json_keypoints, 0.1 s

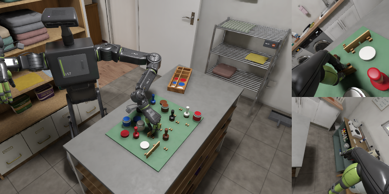R 411 -271 381, 0 0 -100, 100 0 0, 96, tips 15 -12 123, 21 106 124, 4 106 125, -13 107 122, -28 104 102. L 544 355 40, 7 5 -100, -85 -52 -8, 0, tips 15 -39 124, 24 -51 126, 6 -54 125, -10 -40 58, -21 -39 53. Base. Camera 1272 53 908, -74 26 -62, 34 94 0
{"right": {"points": [411.8, -271.0, 500.6, 353.4, -271.0, 380.8, 469.4, -271.0, 380.4], "thumb": [14.9, -12.0, 123.1], "index": [21.1, 105.6, 124.2], "middle": [3.9, 106.3, 125.3], "ring": [-12.5, 106.7, 121.6], "little": [-28.1, 104.4, 102.2]}, "left": {"points": [535.8, 349.3, 159.8, 535.6, 349.6, 39.4, 552.6, 359.9, 41.1], "thumb": [14.6, -38.7, 123.9], "index": [24.3, -51.4, 125.8], "middle": [6.5, -53.7, 125.0], "ring": [-9.5, -40.2, 58.4], "little": [-21.0, -39.3, 52.8]}, "base": [0.0, 0.0, 0.000]}

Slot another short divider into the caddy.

{"right": {"points": [411.7, -271.2, 500.6, 353.5, -271.2, 380.7, 469.5, -271.2, 380.5]}, "left": {"points": [535.8, 349.3, 159.9, 535.6, 349.6, 39.5, 552.8, 360.0, 41.2], "thumb": [20.2, -75.3, 103.4], "index": [18.1, -32.2, 116.1], "middle": [4.6, -35.9, 114.7], "ring": [-9.6, -41.3, 57.3], "little": [-21.1, -40.6, 51.4]}, "base": [0.0, -0.1, 0.000]}
